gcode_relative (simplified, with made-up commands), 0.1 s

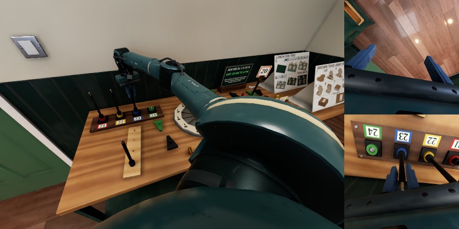R 621 -398 155, 0 1 -100, 23 97 1, 19. L 291 438 221, 0 0 -100, -12 99 0, 110. Base. Head -53 40. Camera 80 -68 501, 46 -61 -64, -80 -60 0

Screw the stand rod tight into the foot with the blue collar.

T1 G91 G1 X0.0 Y0.0 Z0.0 A0.0 B0.0 C0.0 S0.0
